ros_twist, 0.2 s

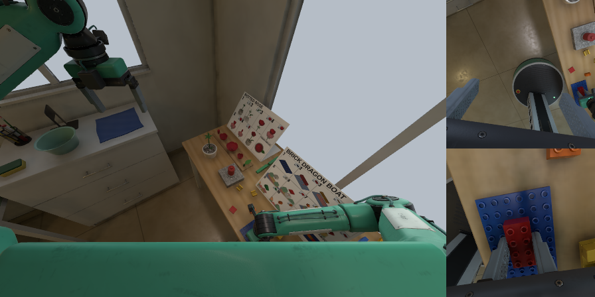R 262 -154 28, 0 0 -100, 52 -85 0, 30. L 491 286 578, 0 0 -100, 0 -100 0, 110. Base. Camera 132 1 827, 64 0 -77, 0 -100 0

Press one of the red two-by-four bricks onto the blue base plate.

right_twist: {linear: {x: 0.001, y: 0.002, z: -0.029}, angular: {x: 0.00, y: 0.00, z: 0.00}}
right_gripper: {position: 0.000}
left_twist: {linear: {x: -0.002, y: -0.001, z: 0.001}, angular: {x: 0.00, y: 0.00, z: 0.00}}
left_gripper: {position: 0.110}
cmd_vel: {linear: {x: 0.000, y: 0.000}, angular: {z: 0.00}}
